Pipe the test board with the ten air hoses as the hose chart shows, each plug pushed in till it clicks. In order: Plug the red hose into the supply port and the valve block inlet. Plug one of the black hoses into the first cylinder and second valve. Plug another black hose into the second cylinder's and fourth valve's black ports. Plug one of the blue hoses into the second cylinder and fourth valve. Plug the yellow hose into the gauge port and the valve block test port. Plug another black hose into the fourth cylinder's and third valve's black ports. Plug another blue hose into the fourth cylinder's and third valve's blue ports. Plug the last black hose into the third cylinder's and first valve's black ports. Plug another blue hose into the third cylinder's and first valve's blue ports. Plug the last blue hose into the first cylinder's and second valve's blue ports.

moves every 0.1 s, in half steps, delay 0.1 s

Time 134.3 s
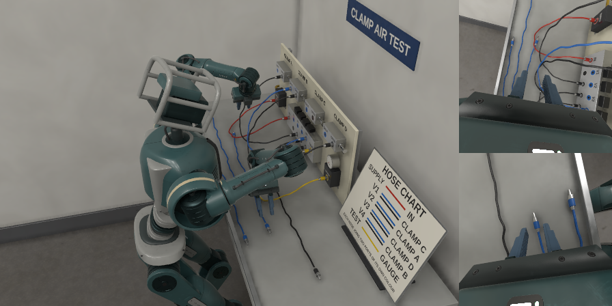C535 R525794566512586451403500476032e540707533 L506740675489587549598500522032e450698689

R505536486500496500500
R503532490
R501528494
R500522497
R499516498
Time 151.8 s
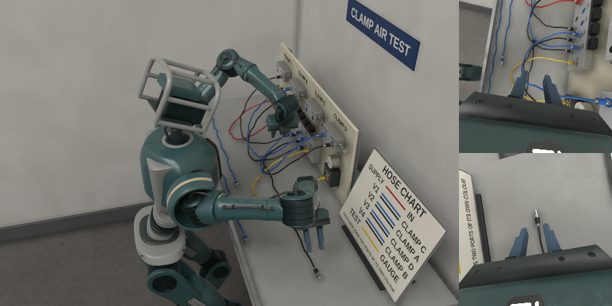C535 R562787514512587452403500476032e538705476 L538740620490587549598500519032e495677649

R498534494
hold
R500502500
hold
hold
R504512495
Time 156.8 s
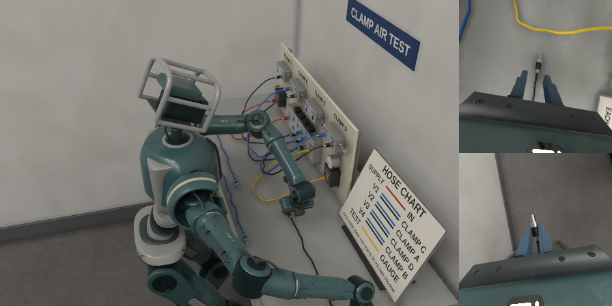C535 R583796418511587451403500478014e506724437 L547794570489587549597500522032e519717603

R500500500
hold
L501506507
L499516518500502500500e506516521
L499528528e508524529
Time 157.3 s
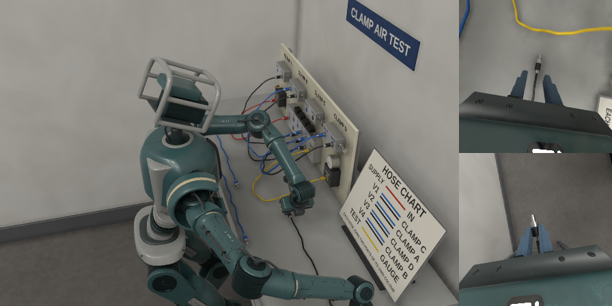C535 R583796418511587451403500478014e506725437 L547795572489587549598500522032e519717604

L501534534500502500500e506522531
L501534530e505516519
L501532517
L501528507500502500500
L500522503e501520504
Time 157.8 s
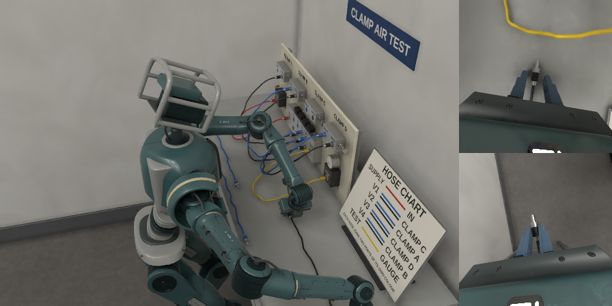C535 R583796418511587451403500478014e506725437 L547804578489586549598500521032e520723610

L498514501e500518510
Le501510504
hold
hold
hold
L500504500
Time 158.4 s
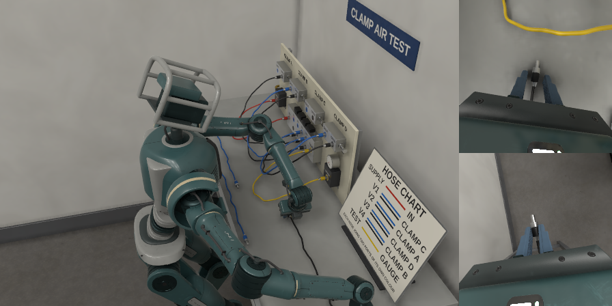C535 R583796418511587451403500478014e506724437 L547805579490586549598500520032e521726611

L500500500500500500468
hold
hold
hold
hold
hold
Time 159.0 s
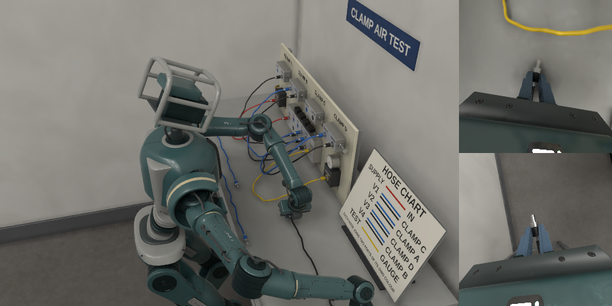C535 R583796418511587451403500478014e506724437 L547805579490586549598500520014e521726611

hold
hold
R498496507 L501484494
R497488515 L502466486
R497480525 L504446476
R495470536500498500500 L509428473500502500500
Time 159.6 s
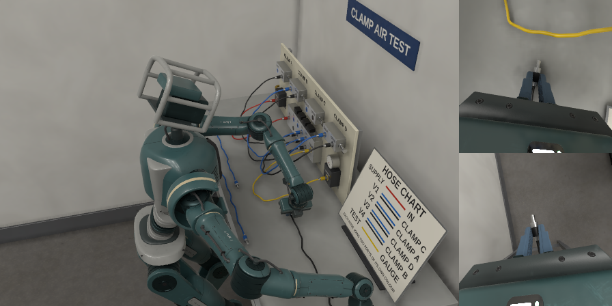C535 R582794420511587451403500478014e505724437 L548800577490586549598500520013e521724610

R500454546500490500500 L513414485502508503500
R505436552500484500500 L516408501505516506500
R508422559500478500500 L518402514505520509500
R511416563500476500500 L520400520505522509500
R514414563500474500500 L522398521506524508500
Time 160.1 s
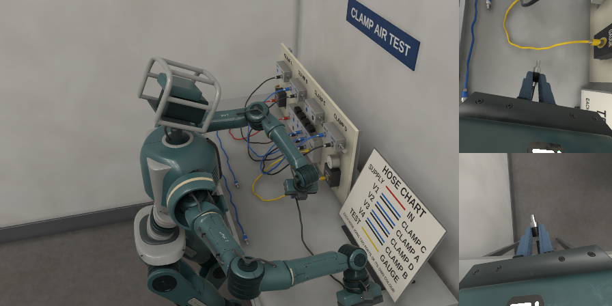C535 R583778434519586453407501464014e502723436 L552775576492585553600504507013e519712608

R514414563500474500500 L522398521506524508500e482436496
R512414564500476500500 L522398521507524509500e475432491
R512414564500476500500 L522398521507524509500e471436489
R514414563500474500500 L522400521506524508500e471440489
R514416563498474501500 L522400521506524508500e475452491
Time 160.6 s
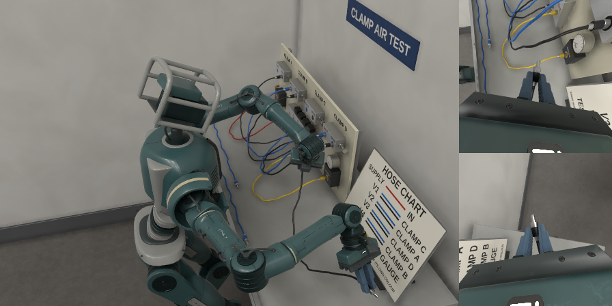C535 R586754452530586459418501443014e505718437 L558747581499581558598513484013e513695608

R512424567500474500500 L523410523507524509500e481466495
R513438571500472500500 L524428524507526509500e482470494
R514464580500468500500 L527458525509530511500e484476495
R515486587500466500500 L530482525509534511500e492486503
R516498589500464500500 L532496528508534514500
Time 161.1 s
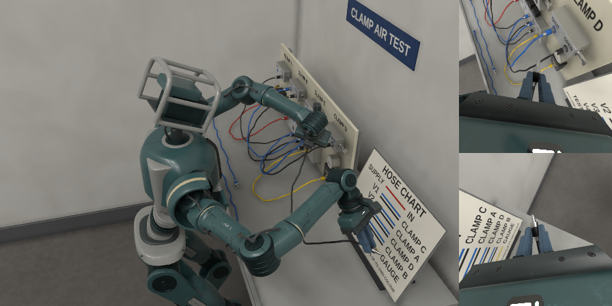C535 R590738472540586468437500422014e511710443 L564728588508577563589523461013e508685607

R514500590500464500500 L532498528508534514500
R513502591502464499500 L532500528509534511500
R513500591503464500500 L531500527509534511500
R514500590500464500500 L531500527507534512500
R516502592500464500500 L531500527507534512500
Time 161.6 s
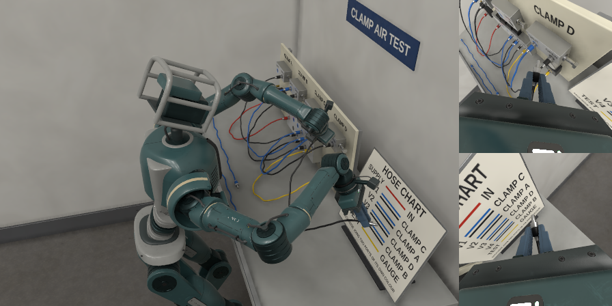C535 R593737498548586483467500406014e519707450 L573728596519574564568537437013e508684611

R513500591502464499500 L531498527509534511500
R512500587502466499500e526486533 L528500523509532511500
R508500569500472500500 L523500520507526509500
R507498548500480500500 L515500513505518506500
R503500523 L508498507
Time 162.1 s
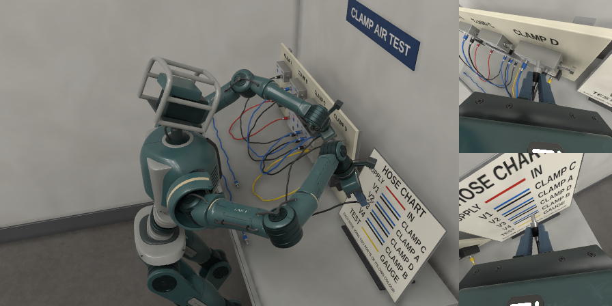C535 R597738520551586498497500400014e527704459 L580728602530572562544547424013e508683617

L501498502500502500500
L500500500
R500500500
hold
hold
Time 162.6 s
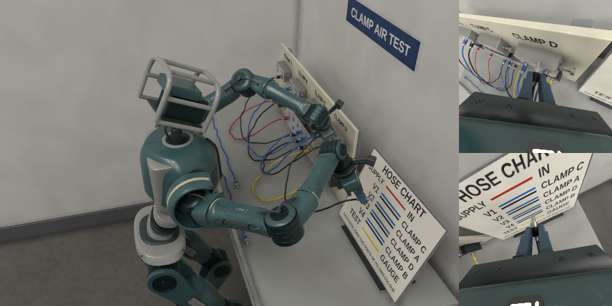C535 R597738522552586500499500400014e528704460 L581728603532572562542548423013e508683618

B499503500
B498506500
B497510500
B496514500
B495517500
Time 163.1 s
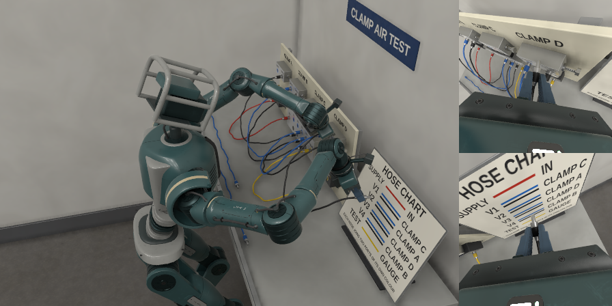C535 R595738524552586500499500400014e526704462 L579728606531572562542548423013e507683621

B494520500
B493524500
B492527500
B491530500
B491532500
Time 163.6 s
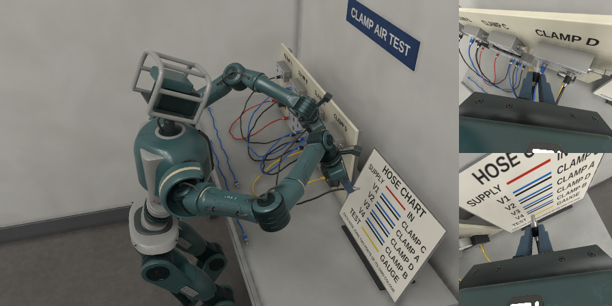C535 R589738536552586500499500400014e520704473 L573728617531572562542548423013e500683631

B490533500
B490535500
B489537500
B489537500
B489537501
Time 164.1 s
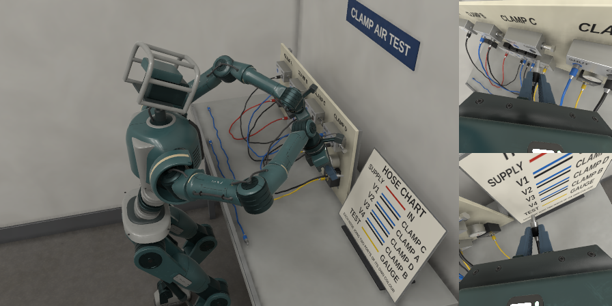C535 R579738554552586500499500400014e511704490 L563728635531572562542548423013e491683649

B489538500
B489538500
B489537500
B490535500
B490534500
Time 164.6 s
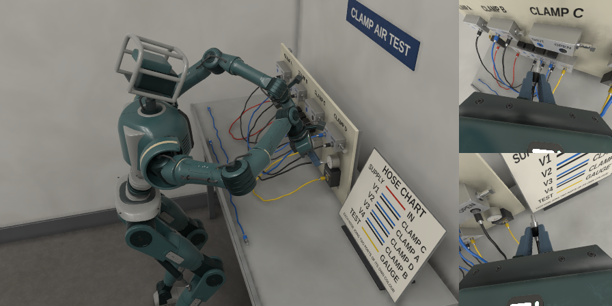C535 R568738573552586499499500400014e500704509 L552728654531572562542548423013e480683667

B490532500
B491530500
B492527500
B493524500
B494521500
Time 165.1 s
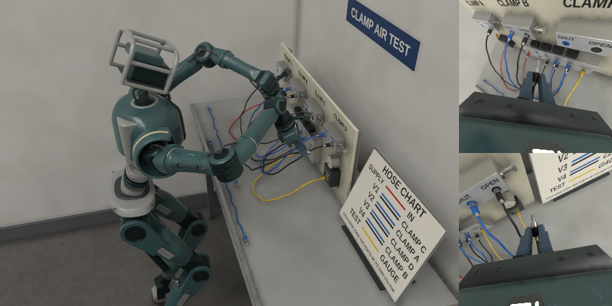C535 R559738588552586499499500400014e491704525 L543728669531572562542548423013e471683683

B495518500
B496515500
B497511500
B498507500
hold
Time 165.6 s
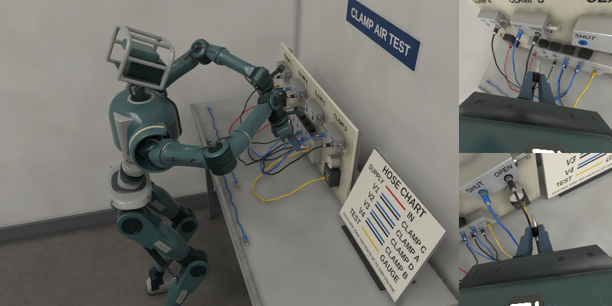C535 R555737595552586499499500400014e486704533 L539728676532572562542548423013e466683692

hold
hold
hold
hold
R500498510500496500500 L502518503501504502500
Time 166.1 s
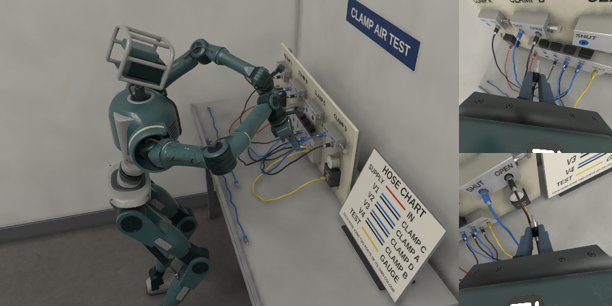C535 R555738595552586500499500400014e486704534 L539728677531572562542548423013e466683692

R503496520500492500500 L506540505502508503500
R504492535500486500500 L510568510504512505500
R504490545500482500500 L515588513502516506500
R505488549500482500500 L517598515502518506500
R504488548500482500500 L515598513503520508500
